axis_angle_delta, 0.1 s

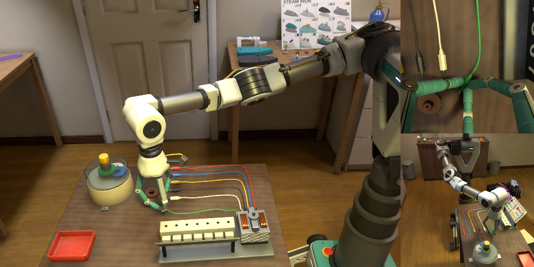R 686 105 11, -1 0 -100, 48 88 -1, 4, tips 0 -13 198, 4 5 197, -5 4 197. Camera 506 773 719, 6 -83 -56, -100 -5 -4

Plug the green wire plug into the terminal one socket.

position: 0.3 -0.1 0.4; rotation: 0.00 0.01 1.00 10.4; gripper: 1.9; thumb: 0.0 2.4 -1.0; index: -1.8 -1.7 -1.1; middle: 1.9 -1.6 -1.1
